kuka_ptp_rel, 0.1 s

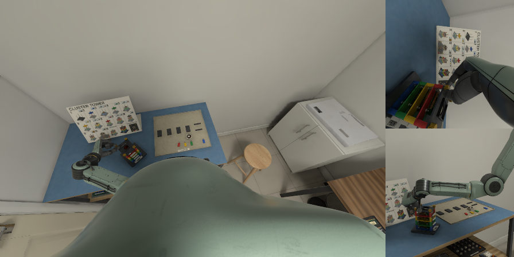R joints -59 23 73 -52 -74 12, 543 416 155, 43 -57 -70, 80 60 0, 1, tips 19 41 148, 22 71 149, 8 52 82, -13 49 73. Torso joints 826. Base. Camera 97 -14 941, 52 -11 -85, -20 -98 0

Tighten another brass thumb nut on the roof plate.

PTP_REL {A1 -0.22, A2 2.01, A3 -3.33, A4 -1.00, A5 -2.25, A6 3.41}
GRIP(0.0)
